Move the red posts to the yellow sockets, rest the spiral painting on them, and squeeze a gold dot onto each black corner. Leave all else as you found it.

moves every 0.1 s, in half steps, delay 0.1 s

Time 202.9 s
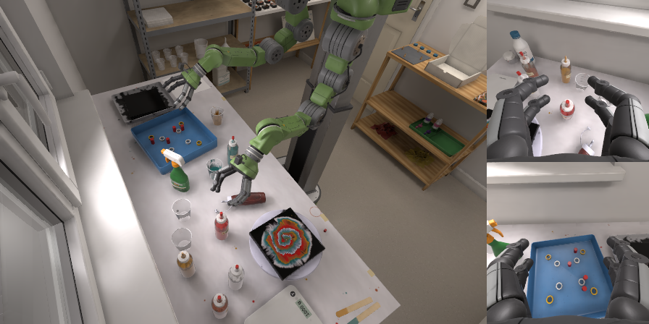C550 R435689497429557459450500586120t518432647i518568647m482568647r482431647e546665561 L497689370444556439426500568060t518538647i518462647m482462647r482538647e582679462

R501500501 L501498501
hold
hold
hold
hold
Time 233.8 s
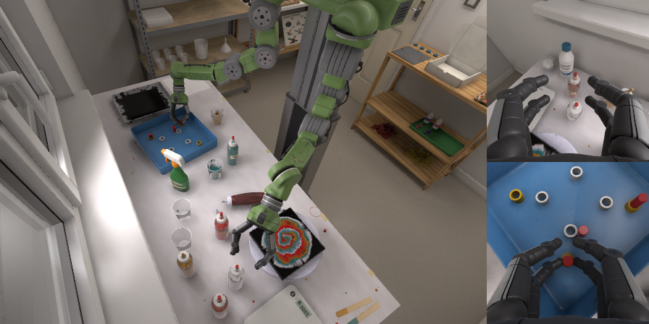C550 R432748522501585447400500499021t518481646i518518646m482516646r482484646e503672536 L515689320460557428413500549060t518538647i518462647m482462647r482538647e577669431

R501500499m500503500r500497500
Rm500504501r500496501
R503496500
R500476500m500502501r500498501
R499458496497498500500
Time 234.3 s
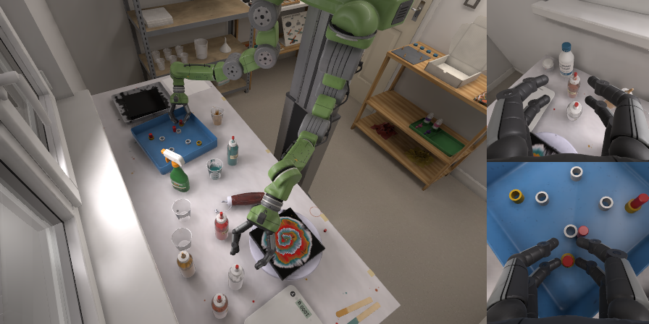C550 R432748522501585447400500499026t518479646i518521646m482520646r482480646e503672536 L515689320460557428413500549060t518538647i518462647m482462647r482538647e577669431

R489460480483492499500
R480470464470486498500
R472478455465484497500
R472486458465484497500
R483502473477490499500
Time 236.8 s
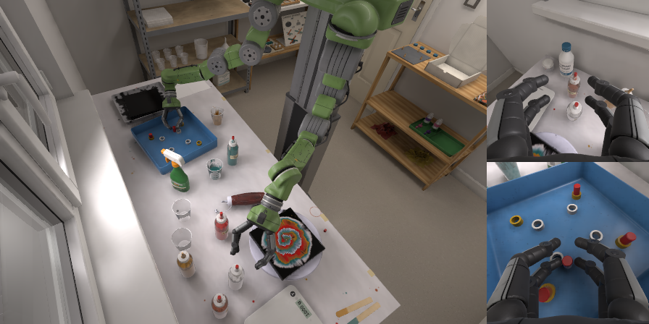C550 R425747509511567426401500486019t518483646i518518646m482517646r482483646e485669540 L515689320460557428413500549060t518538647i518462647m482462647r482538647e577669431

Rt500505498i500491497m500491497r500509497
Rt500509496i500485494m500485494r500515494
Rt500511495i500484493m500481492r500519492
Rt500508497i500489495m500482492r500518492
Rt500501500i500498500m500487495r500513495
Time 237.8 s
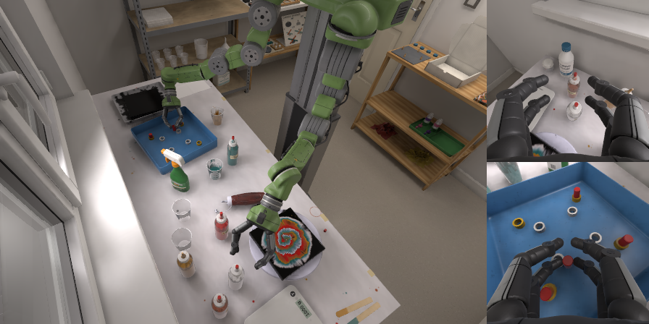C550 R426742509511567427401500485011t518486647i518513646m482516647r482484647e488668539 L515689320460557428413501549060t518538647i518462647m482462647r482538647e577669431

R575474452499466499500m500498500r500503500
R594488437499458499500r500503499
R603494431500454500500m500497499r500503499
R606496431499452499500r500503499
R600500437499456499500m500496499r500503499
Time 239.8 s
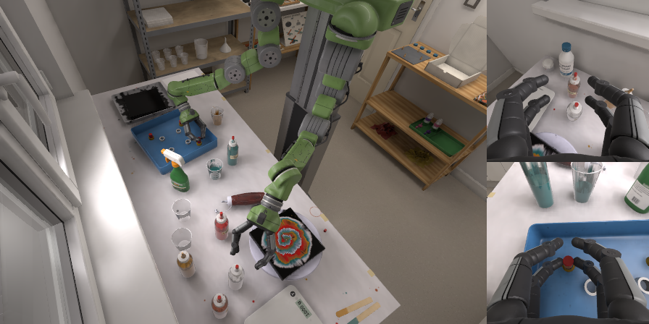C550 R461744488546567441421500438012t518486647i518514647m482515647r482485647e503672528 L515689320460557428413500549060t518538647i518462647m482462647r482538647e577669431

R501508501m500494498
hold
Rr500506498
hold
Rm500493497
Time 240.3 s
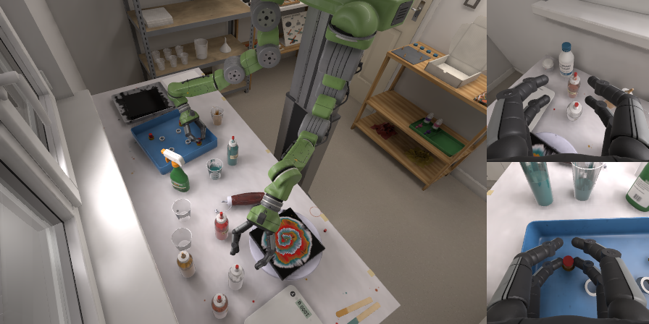C550 R461746488546567441421500438012t518486647i518514647m482515647r482485647e502672528 L515689320460557428413500549060t518538647i518462647m482462647r482538647e577669431

R503500500r500507498
R503504500
R501508501
R501506501
R501502501t500497500i500503500m500496498r500505498
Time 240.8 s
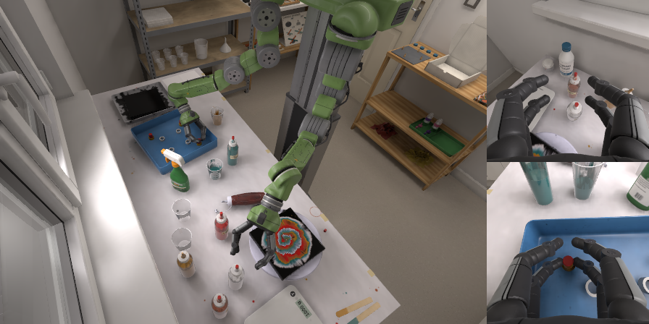C550 R461747488546567441421500438012t518486647i518514647m482515647r482485647e502673528 L515689320460557428413500549060t518538647i518462647m482462647r482538647e577669431

Rt500493500i500507500m500501498r500500499
R501500501m500502498r500498498
Rm500502499r500497499
Rm500502500r500497499
Ri500501500m500503501r500496501
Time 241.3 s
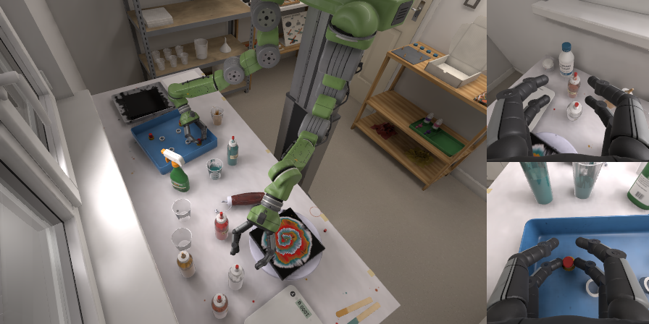C550 R461747488546567441421500438025t518479647i518520647m482517645r482483645e502673528 L515689320460557428413500549060t518538647i518462647m482462647r482538647e577669431

Rm500503501
Rm500503501
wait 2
R503472500 L521508505510506496500
R503444494t500497500i500503500m500503501r500497501 L538518508520512495500
R514432468506508495500t500492500i500509500m500509500r500491500 L548522510524516494500
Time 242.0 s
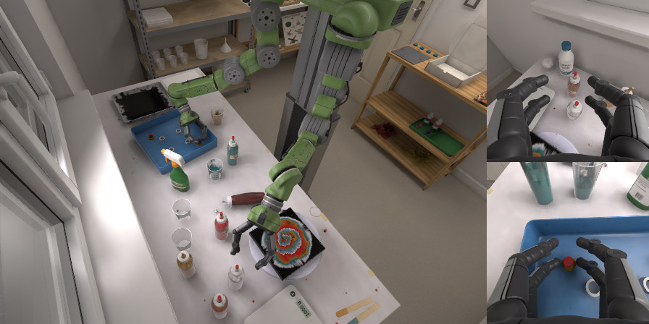C550 R461743488546567441421500439026t518479647i518521647m482521646r482480646e504670528 L518690320459561432414500551060t518538647i518462647m482462647r482538647e578668430

R526436437512518489500t500487500i500514500m500514500r500486500 L548522510524516494500
R536448409515526486500t500486500i500514500m500514500r500485500 L546524509524516494500
R540458394518530484500 L544524509524516494500
R542464387518532484500m500505500 L541522508526516492500
R544468385516532482500 L542522510526516492500
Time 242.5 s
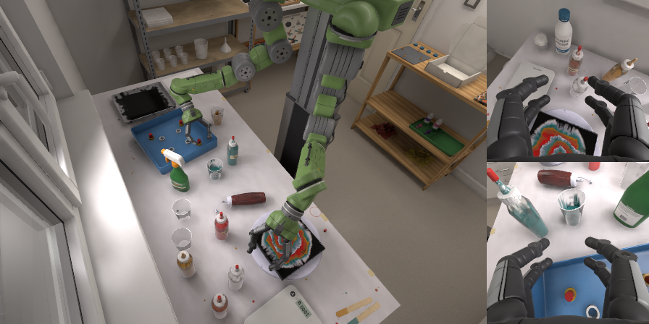C550 R468730470542570442412514454056t518463647i518536647m482536647r482464647e513666525 L529697323455575451421492561060t518538647i518462647m482462647r482538647e579665426

R549474386515530484500e526496487 L542520510524516494500
R555478389516530485500e520500487 L543522511524516494500
R564480393516530485500 L545522510524516491500e504484458
R571484398515530484500 L545522510524516491500
R580490404515530484500 L542522510524516494500
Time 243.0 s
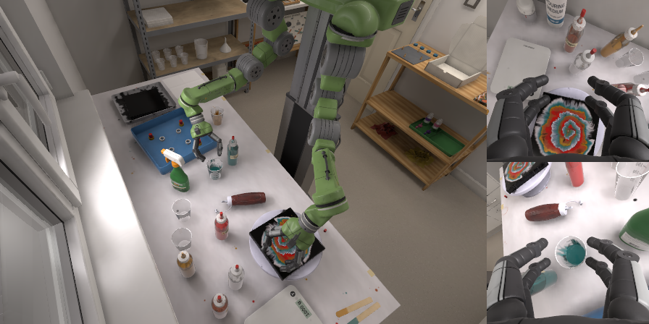C550 R481724440536574444407532483059t518462647i518537647m482538647r482462647e520664521 L540704326455586477431482570060t518538647i518462647m482462647r482538647e581660416

R584490405516530485500 L542522510524516494500
R587494408516530485500 L542522510523514492500
R588494410516532485500 L541522511524514491500
R587496411518532484500 L541522511524516491500
R588496410518534484500 L542522510524516494500
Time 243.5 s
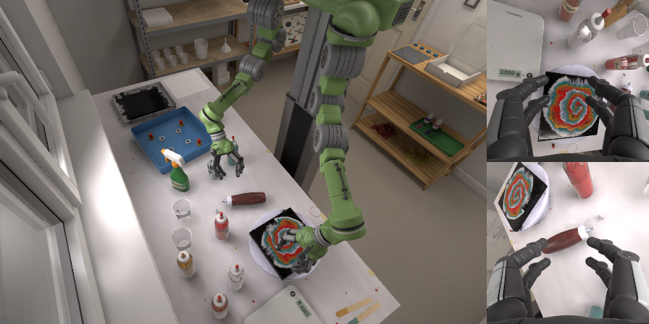C550 R506722412531579447413546519059t518462647i518537647m482538647r482462647e522661511 L552711330460591506440468574060t518538647i518462647m482462647r482538647e583654402

R587496408519534482500 L541524511524516494500
R588494407519534482500 L541524511523516492500
R587494408519536482500 L541522511523516492500
R585494410520536481500 L541522511523514492500
R584494408520536481500 L534524510519512494500
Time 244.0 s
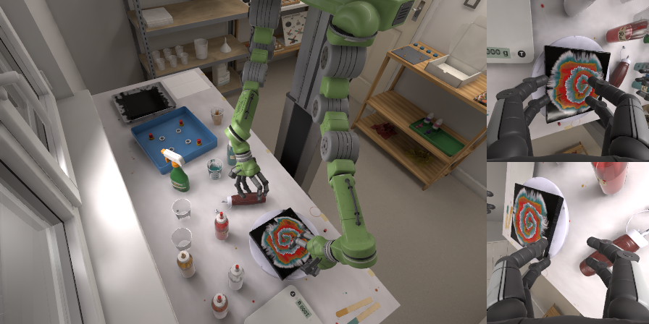C550 R529721387528584453433552553059t518462647i518537647m482538647r482462647e525654489 L563718333468589532449455573060t518538647i518462647m482462647r482538647e585648387

R577496412519534482500 L524524508512508495500
R552510441512522489500 L514524506506504497500
R525522474506512495500 L507522507
R507520496 L501512507500502500500
R503508503
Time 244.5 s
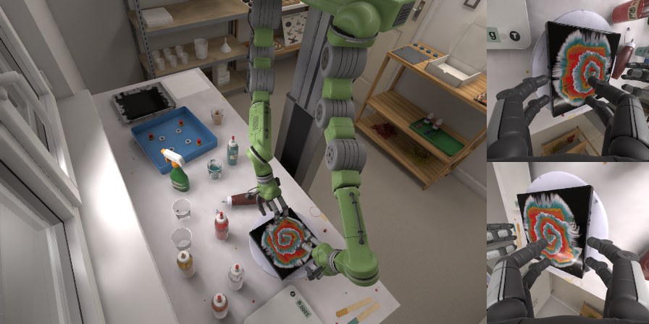C550 R543725371528587459452550572060t518462647i518537647m482538647r482462647e528649472 L568725334472586542452450572060t518538647i518462647m482462647r482538647e586648383

hold
hold
hold
hold
R500514503e500498497 L501514504e500514497
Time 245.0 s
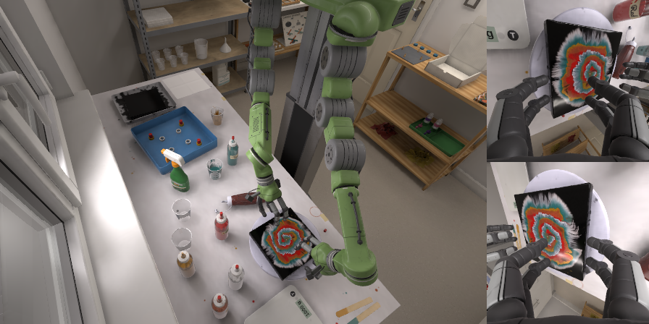C550 R543725371528586458452550572060t518462647i518537647m482538647r482462647e529649472 L568725334472587542452450572060t518538647i518462647m482462647r482538647e586648382

R500528503 L500528506
R500534503e499502490 L500534508e499528496
R503530500e500498489 L498530507e499524499
R506522497 L495520513
R509506492500502500500 L492504515
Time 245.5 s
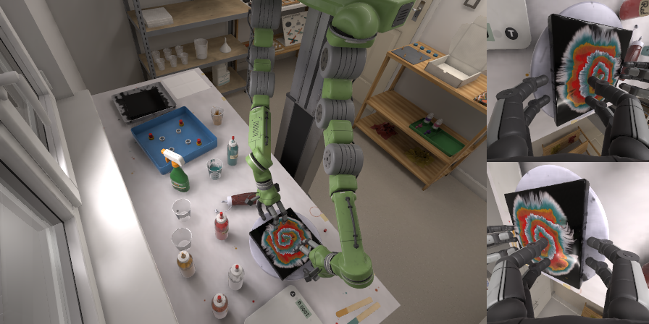C550 R544732371528587458452550572060t518462647i518537647m482538647r482462647e529650470 L568732335472586542452450572060t518538647i518462647m482462647r482538647e586653382

R510498490 L491500519
R509498492 L492498518
R506498495 L495498513501500499500
R504498499
R503492500 L498494507
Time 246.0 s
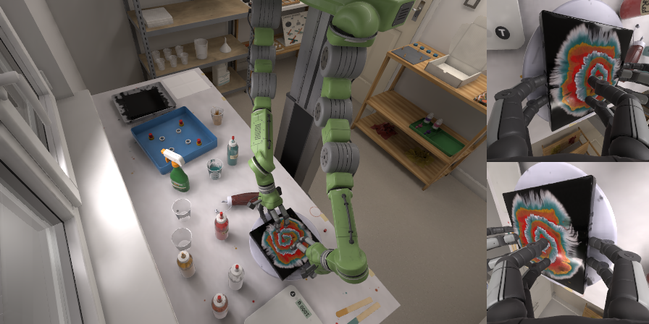C550 R545733368527587459452550572062t518462647i518540647m482540646r482462647e529649466 L566733337473587541452451572063t518538647i518459647m482459647r482538647e585655385

R503484500m500497500 L500486508i500504500m500504500
R503474500i500496500 L498476507
R501466501m500495500 L498470507i500505500m500505500
R501472501i500495500 L500476508i500506500m500506500
Ri500494500m500494500 Li500506499m500507499
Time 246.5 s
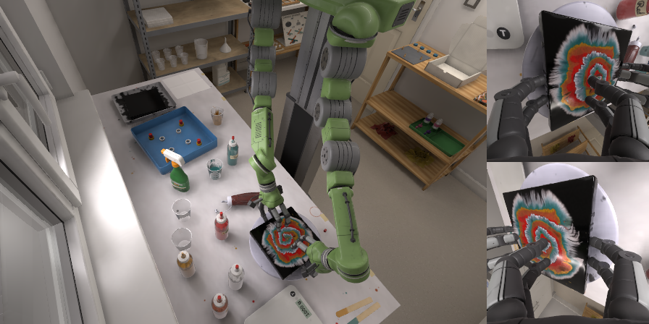C550 R545729368527587459452550573063t518462647i518541647m482541647r482462647e530647468 L566728337473587541452451572063t518538647i518459647m482459647r482538647e585653386

L498496507i500507499
R501494499i500493500m500493500 Lm500507499
Ri500492499m500492500
Li500507500m500507500
Ri500492499m500492500
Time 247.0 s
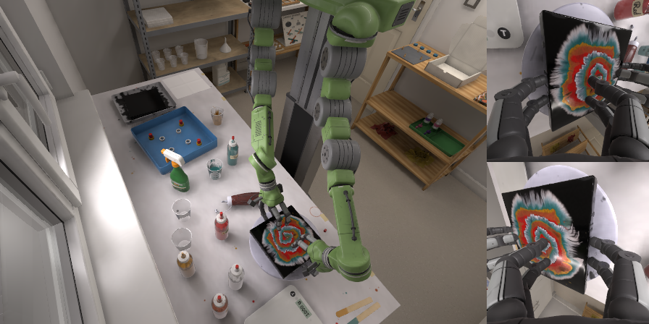C550 R545728368527587459452549573062t518462647i518540647m482540647r482462647e530647468 L566727337473587541452451572061t518538647i518460646m482460646r482538647e585652386

R501490504i500492499m500492499 L497496511
R494476517i500492499m500492499e498518524 L488482525m500508500e496510523
R482462533i500492499m500492499 L476468544i500507500
R467464555497498500500e488540563 L462470565501498501500m500508499
R455474569i500492500 L451480579i500508499
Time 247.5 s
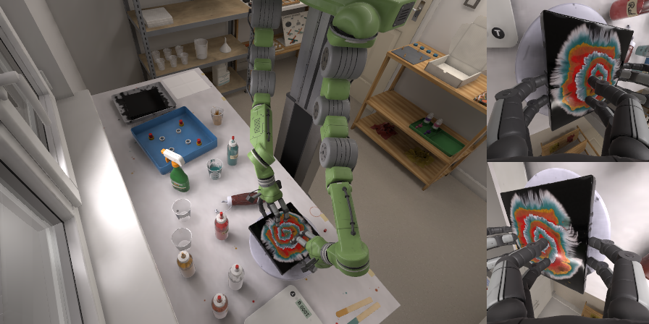C550 R542724373527587459452549573061t518462647i518539646m482539647r482462647e528653478 L563723342473587541451451572061t518538647i518461647m482460647r482538647e583653395

R447488575 L443492586m500509499
R444492574m500492500 L440498586
R445494573499498499500 L439500584
R444492572 L439498584503498503500e489518568
R444488572499498499500i500491499m500492499 L438492583
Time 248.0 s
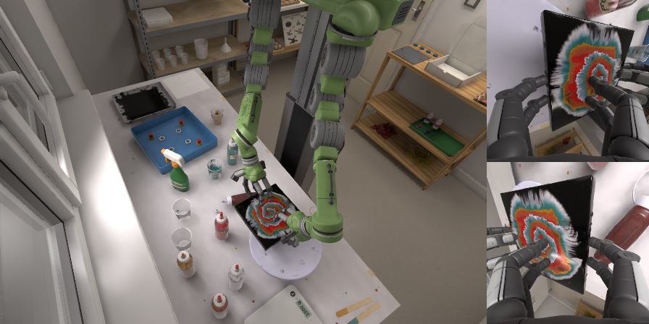C550 R527722394527587459451549572061t518462647i518539647m482539647r482462647e524657497 L548721362473587540451451572060t518538647i518462646m482461646r482538647e580656415

R442480570 L438486583i500508500e494510561
R441472569e494510549 L435478580e495510554
R438466566499498499500m500492499e494524544 L435472577504498502500m500509500e497518549
R440460562e495522535 L434464573
R440450556m500492499e493510528 L435456569m500509499
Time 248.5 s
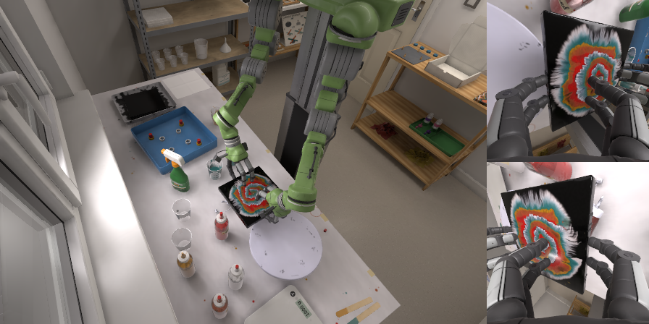C550 R512718411528587459450549571060t518462647i518538646m482538646r482462647e523660508 L534717380472587540450452572060t518538647i518462647m482461647r482538647e579659427

R442444552e492504521 L436450563i500508499
R442444552e491500514 L436448563
R443442550499498499500 L436444560503498503500m500509499
R443444550e486498505 L437446562i500508499m500509499
R443448556 L435452566
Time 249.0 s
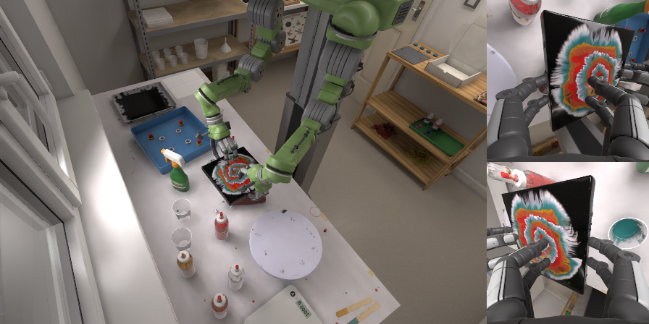C550 R494703427529587460450550571060t518462647i518538646m482538646r482462647e520660515 L516703396472587539449452571060t518538647i518462647m482462647r482538647e577655435

R441452557499498501500i500491500m500491500e481500504 L434454570
R441462563e480500505 L435462574
R443472567499498499500e480492508 L435472577503498503500
R444482572e483494511 L436484581
R447492575499498499500i500491499m500491499e483500511 L440494586
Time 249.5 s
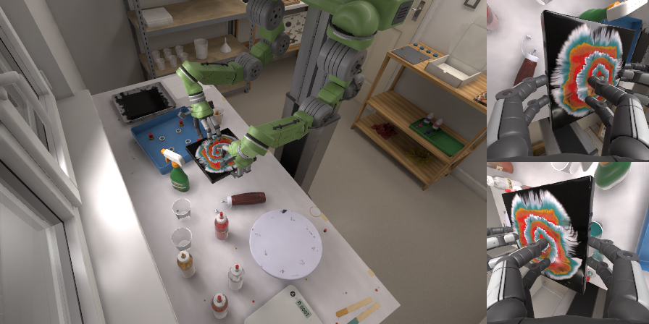C550 R477693444529587460449549571060t518462647i518538647m482538647r482462647e516659517 L499693413472588539448452571060t518538647i518462646m482462646r482538647e574655438

R448502576e484500512 L442502587503498503500
R451510576499496499500e484496512 L445508587
R452516575 L446514589
R452518575 L445518587
R452522575 L443522586503498503500
